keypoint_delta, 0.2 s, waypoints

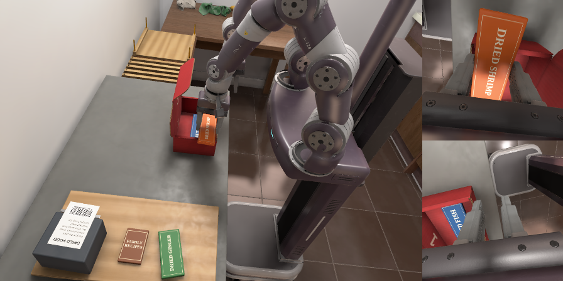R 143 616 898, 13 99 0, 99 -13 -6, 28. L 63 636 694, -6 100 -1, -100 -6 7, 54. Base. Camera 1636, 8 71 70, 99 -11 0

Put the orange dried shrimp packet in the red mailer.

R500500500500500500500500500 L502502550502500502493501503 B500500500
